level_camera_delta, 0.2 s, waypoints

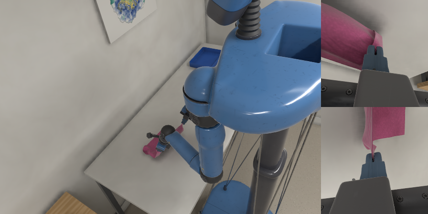R -34 1137 1061, -40 91 14, -76 -41 51, 2. L -193 1161 883, -34 91 23, -40 8 -91, 2. Base. Camera 2086, -11 68 73, 99 16 0

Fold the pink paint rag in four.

R519524488499500498498 L517519488499499498498 B500500500
